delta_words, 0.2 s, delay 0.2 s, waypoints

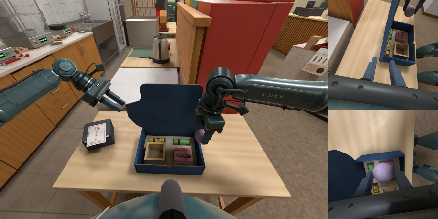R 138 369 284, 0 100 0, 6 0 -100, 49. L -176 326 393, 71 70 -3, -4 -1 -100, 30. Base. Camera 535, 0 66 75, 100 0 0

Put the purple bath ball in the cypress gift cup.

R left 114 down 25 near 4 ccw 6 close 3 L left 1 up 1 tipright 1 B499500500
